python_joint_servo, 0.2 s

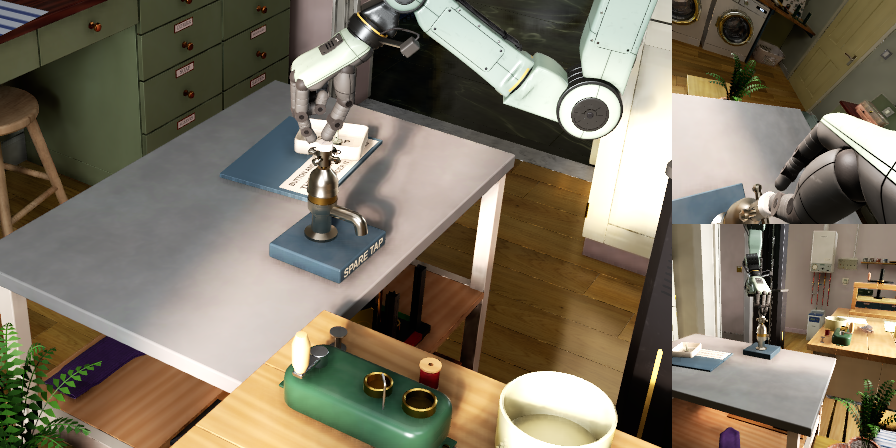R joints -33 2 123 12 -89 -16, 435 305 219, 1 0 -100, 60 80 0, 0, tips 20 46 147, 22 71 150, 8 53 84, -13 49 75. Torso joints 830. Base. Camera -597 1517 1029, 54 -66 -52, -76 -65 5
arm.servo_j([-0.583, 0.027, 2.141, 0.201, -1.545, -0.283])
arm.gripper.move(0.000)
arm.move_thumb(0.020, 0.046, 0.147)
arm.move_index(0.022, 0.071, 0.150)
arm.move_middle(0.008, 0.053, 0.084)
arm.move_ring(-0.013, 0.049, 0.075)
torso.move(0.830)
base.move(0.000, 0.000, 0.000)

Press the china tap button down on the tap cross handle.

arm.servo_j([-0.582, 0.026, 2.145, 0.203, -1.556, -0.279])
arm.gripper.move(0.023)
arm.move_thumb(0.019, 0.023, 0.148)
arm.move_index(0.020, 0.082, 0.150)
arm.move_middle(0.008, 0.053, 0.087)
arm.move_ring(-0.013, 0.048, 0.080)
